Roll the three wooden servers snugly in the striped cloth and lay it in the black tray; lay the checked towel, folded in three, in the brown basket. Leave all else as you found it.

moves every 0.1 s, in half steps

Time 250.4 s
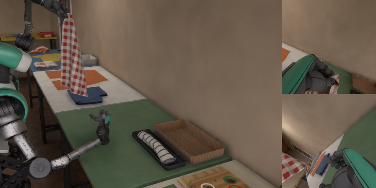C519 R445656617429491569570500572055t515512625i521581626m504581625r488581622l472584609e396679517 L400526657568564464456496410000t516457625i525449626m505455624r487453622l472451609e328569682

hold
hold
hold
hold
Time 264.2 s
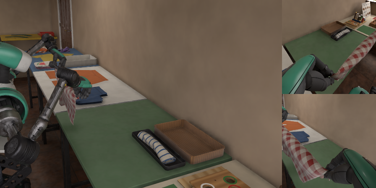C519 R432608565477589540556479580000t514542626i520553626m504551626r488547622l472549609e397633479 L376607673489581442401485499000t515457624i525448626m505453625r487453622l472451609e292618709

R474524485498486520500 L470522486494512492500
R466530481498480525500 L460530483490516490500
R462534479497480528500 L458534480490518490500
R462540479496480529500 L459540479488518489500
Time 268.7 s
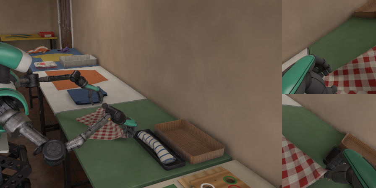C519 R489674595496597522575488565000t514542626i520554627m504551626r488547622l472549609e415656513 L434665684515598491408511463034t515478624i521428625m504429626r487428622l473426609e322637706

R500498500500486500500 L500496383505516506500e544498487
R500498500500486500500 L500498383505516506500e549496483
L500498383505516506500
L500498383505518506500
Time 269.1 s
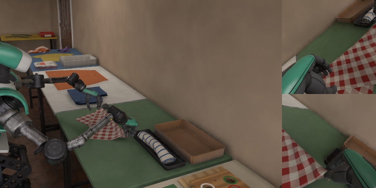C519 R489674595494597521570488571000t514542625i520554626m504551626r488547622l472549609e416655514 L433664660510599493404508474034t515478624i521429625m504429626r487428622l473426609e332637702

L501500385505518506500
L501498385505516506500
L501498385505516506500e567496458
L500500383505516506500e567492453
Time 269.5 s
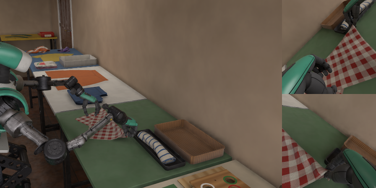C519 R489674595494598521570488571000t514542625i520554626m504551626r488547622l472549609e416655514 L434665636505600496401504486034t515478624i521429625m504429626r487428622l473426609e346638694

L501504385505514506500e565494447
L501510388504514505500e562500444
L499520395504514505500e554504443
L499528405503512503500e545508445
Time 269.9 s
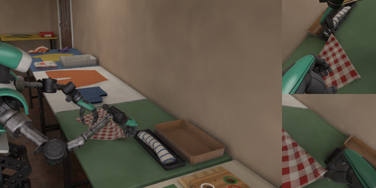C519 R489674595494598521570489571000t514542625i520554626m504551626r488547622l472549609e416656514 L434668613500600499400500496034t515478624i521429625m504429626r487428622l473426609e359637683

L500524425501508502500
L498522447501506502500
L500512474
hold
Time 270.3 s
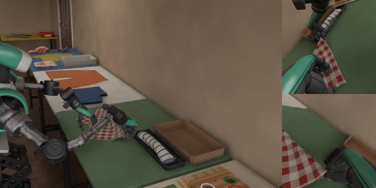C519 R489674595494598521570488571000t514542625i520554626m504551626r488547622l472549609e416655514 L434672604500600500400500500034t515478624i521429625m504429626r487428622l473426609e364639675

hold
hold
hold
L502516496
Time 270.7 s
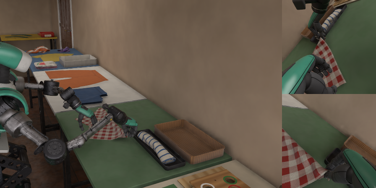C519 R489674595494597521570488571000t514542625i520554626m504551626r488547622l472549609e416655514 L434672604500600500400500500034t515478624i521429625m504429626r487428622l473426609e364639675

L504534492
L504542492
L502534496
L500520497
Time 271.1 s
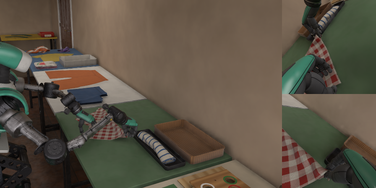C519 R489674595494597521570488571000t514542625i520554626m504551626r488547622l472549609e416655514 L434680603499600500400499500034t515478624i521429625m504429626r487428622l473426609e364642674

L500506500
L500500500500502500500
hold
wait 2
L498502501
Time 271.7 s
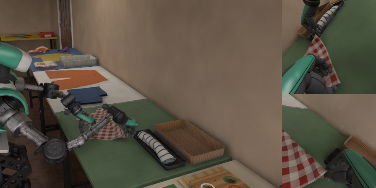C519 R489674595494597521570488571000t514542625i520554626m504551626r488547622l472549609e416655514 L435680603499600500400499500034t515478624i521429625m504429626r487428622l473426609e363643674

L498506501
L500510500
L499510498
L499512498
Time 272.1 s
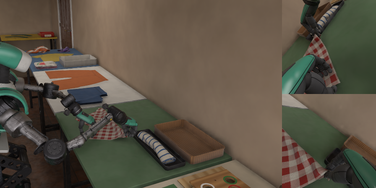C519 R489674595494598521570488571000t514542625i520554626m504551626r488547622l472549609e416655514 L435681603500600500400500500033t515478624i521429625m504430625r487428622l473426609e363643674

Li500499501
Lm501498500
hold
hold
Lm500499501
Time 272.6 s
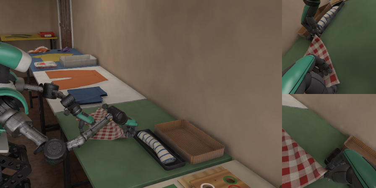C519 R489674595494598521570488571000t514542625i520554626m504551626r488547622l472549609e416655514 L435681603501600500400501500034t515478624i521430625m504428625r487428622l473426609e363643674

Li500498501
Li501497501
L497512500501500502500
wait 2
Li500496500
hold
Lm499500500
hold
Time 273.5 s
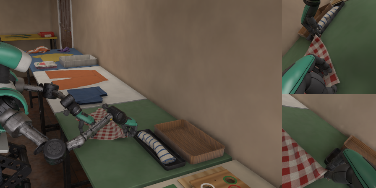C519 R489674595494598522570488571000t514542625i520554626m504551626r488547622l472549609e416655514 L435681603501600500400501500034t514477624i521428625m504428625r487428622l473426609e363643674

Lt501500500
L501510502t501495500i500503500m500505500r500506500l500504500
L506510501
L508510501i500504500r500506500l500504500
L508510501t500495500i500504500m500505500r500506500l500505500
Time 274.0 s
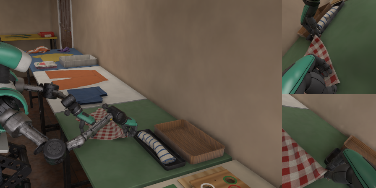C519 R489674595494598521570488571000t514542625i520554626m504551626r488547622l472549609e416655514 L435681603501600500400501500029t515476625i521432625m504433625r487433622l473430609e363643674

L508510501t500494500r500506500l500505500
L508510501i500503501m500504501r500506500l500505500
L507510502500500497500t500492499i500503500m500505500r500506500l500505500
L507510502t500491499i500504500m500505500r500506500l500505500
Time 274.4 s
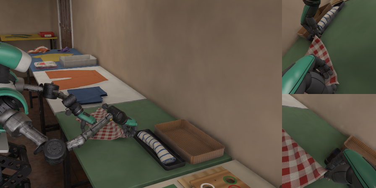C519 R489674595494598522570488571000t514542625i520554626m504551626r488547622l472549609e416655514 L437681603501600500400501500021t515474625i521437625m504439625r487442622l472437609e364643673

L507512502i500504500m500505500r500506500l500505500
L508510501t500492499m500505500r500506499l500506500
L507510502500500497500t500492499i500504500m500505500r500506499l500506500
L506510501t500492499i500504500m500505500r500506500l500506500
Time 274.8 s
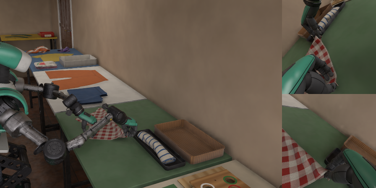C519 R489674595494598522570488571000t514542625i520554626m504551626r488547622l472549609e416655514 L438681603502600499400502501012t515470625i521442625m504445625r487449621l472444609e364643673

Lt501492500i500504501m500505500r500505500l500506500
Lt501492500i500504501m500506500l500506500
Lt501492499i500505500m500506500
Lt500490499i500507499m500505500
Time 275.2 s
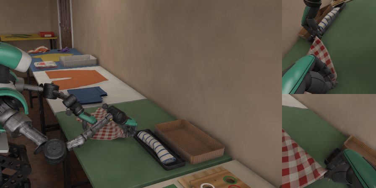C519 R489674595494598522570488571000t514542625i520554626m504551626r488547622l472549609e416655514 L438681603503600499400503500001t515465625i521446626m504451626r487453621l472450610e364643673

Lt500490499i500507498
Li500506498
Lt501490499
Lt501490497i500501500m501503499
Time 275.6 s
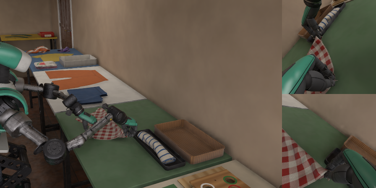C519 R489674595494598522570488571000t514542625i520554626m504551626r488547622l472549609e416655514 L438680602503600499400503501000t514462626i521451625m503452626r487453621l472451609e364643673

Lt502480493i499506498m501505497
Lt503472488i499512495m501508496
Lt503470486i499514494m501509495
hold
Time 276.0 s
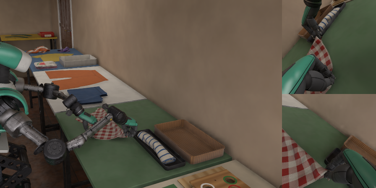C519 R489674595494597522570488571000t514542625i520554626m504551626r488547622l472549609e416655514 L439681603503600500400503501000t514457625i519450625m503453625r487453621l472451609e364643673

hold
hold
L498496501m501507496
L498482501
R500500500 L500472500
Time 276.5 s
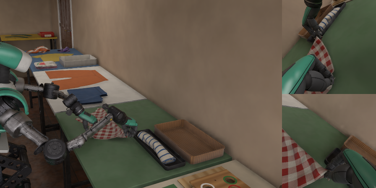C519 R489674595494597521570488571000t514542625i520554626m504551626r488547622l472549609e416656514 L438680603502600500400502500000t514458625i517449625m503453625r487453621l472451610e364643673

L499472498
L499482498
hold
L500500500
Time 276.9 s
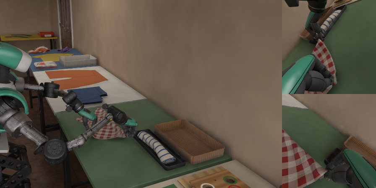C519 R489674595494597522570488571000t514542625i520554626m504551626r488547622l472549609e416655514 L438675603502600500400502500000t514458625i517449625m503453625r487453621l472451609e365641673

hold
hold
hold
R487486500500502500500 L490484519499494498500
R473470502500504503500 L481468539496490498500
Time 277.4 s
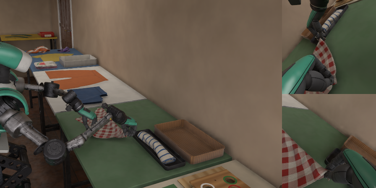C519 R487672595494597522570488570000t514542625i520554626m504551626r488547622l472549609e416655514 L437674605503600499400503498000t514458625i517449625m503453625r487453621l472451609e364641674

R456452503498506504500 L469450559493488501500
R447444505498508504500 L462442570490486500500e462482557
R441438504497510505500 L460436577492482499500
R439438504497510505500 L461436579492482499500
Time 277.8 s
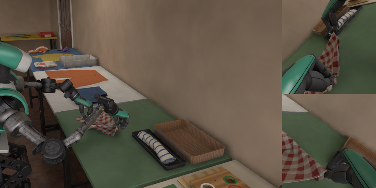C519 R476661596493598521575492566000t514542626i520554627m504551626r488547622l472549609e415653511 L430662619505600493401504487000t514457624i517449625m503453625r487453621l472451609e356638685

R435436506498510507500 L464434579490482500500
R431436507498510507500 L467432579490482500500
R428434510498510507500 L471430578490482500500
R424436511497510505500 L473430577490482500500e455472537
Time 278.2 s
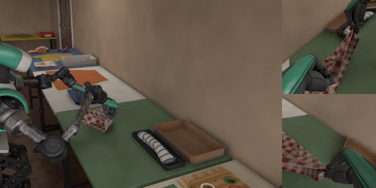C519 R462647598491597520580495560000t514543625i520554627m504551626r488547622l472549609e417650510 L423647635506599486404502474000t514457624i517449625m503453625r487453621l472451609e346635695

R421434514498510507500 L473430574490482500500
R419432515498510507500 L473428568492482499500
R421430511501504507500 L470428555490488500500
R427424506504496507500e521460516 L465424542487496500500
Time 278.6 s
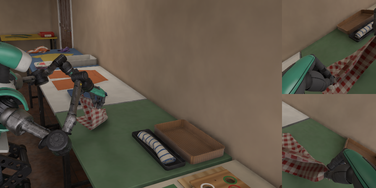C519 R447635601488597520583499555000t514543625i520554627m504551626r488547622l472549609e421645515 L418634647509598480407501464000t514457624i517449626m503453625r487453621l472451609e338630701

R435418496506488511500e518448500 L458418524485506497500
R439414488510484512500e513440487 L449414508483514496500
R445412483513480513500e507448486 L443412497483520496500t504474488
R446412482514476514500e504450486 L442412493483524496500
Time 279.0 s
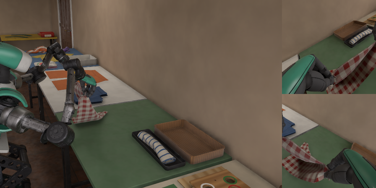C519 R432616599478594526576500564000t514543625i520554627m504551626r488547622l472549609e424634513 L406614649509594467403500474000t514457624i517449626m503453625r487453621l472451609e333626704

R448410481514474514500e505456496 L444412489482524497500
R448412478513474515500e507464505 L443414487480524498500
R448412475513474515500e503460500 L443414485480526498500
R449416472513474515500e503462500 L444418482480526501500
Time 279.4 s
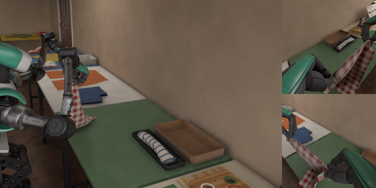C519 R421597595463588529564501577000t514543625i520554627m504551626r488547622l472549609e424625513 L394596646504588453400500492000t514457624i517449626m503453626r487453621l472451609e331622705

R448414468512474518500e504466507 L444416476480526501500
R448418468511472520500e501464502 L446418475480526501500
R449418469512472518500e501462504 L447420476480526501500
R453426471511476517500 L450428477480524501500
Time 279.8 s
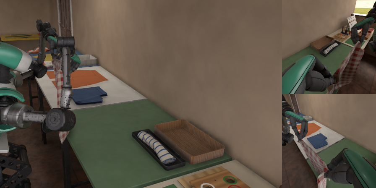C519 R409580588447580528548501588000t514543625i520554627m504551626r488547622l472549609e425617514 L382579640493581441401499510000t514457624i517449626m502453626r487453621l472451609e335616703

R463442476509480514500 L461442481483520501500
R474460485505486509500 L473460486488514502500
R486480493 L486478493
R495492497501498502500 L496492498497502500500
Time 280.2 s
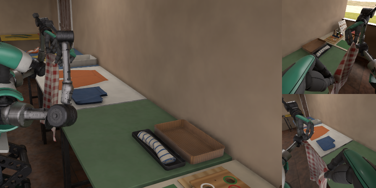C519 R404573585441576526540500592000t514543625i520554627m504552627r488547622l472549609e426614517 L377572638488577437402500518000t514457624i517449626m502452626r487453621l472451609e338613701

hold
hold
hold
hold
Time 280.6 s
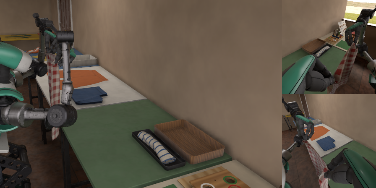C519 R404573585441576526540500592000t514543625i520554627m504552627r488547622l472549609e426614517 L377572638488576436402500519000t514457624i517449626m502452626r487453621l472451609e338613701

hold
hold
hold
R500498500
